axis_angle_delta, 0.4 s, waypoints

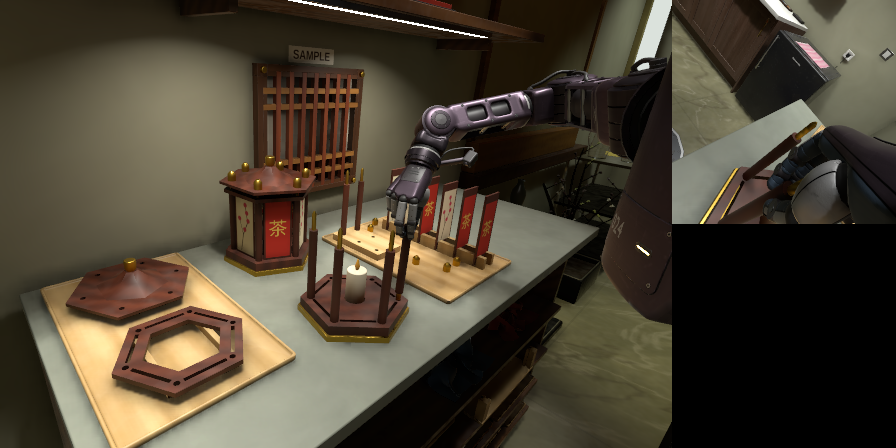R 340 -278 175, 0 2 -100, 26 97 2, 8, tips 13 29 104, 20 48 105, 5 51 104, -8 36 47, -18 35 42. Base. Camera 293 394 446, 25 -89 -37, -96 -29 6

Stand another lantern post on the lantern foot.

position: 0.0 0.0 -0.8; gripper: 0.0; thumb: 0.2 1.4 -0.5; index: -0.1 -0.7 -0.3; middle: 0.0 -0.8 -0.4; ring: 0.0 0.0 0.0; little: 0.1 -0.1 0.1
base: 0.0 0.0 0.0
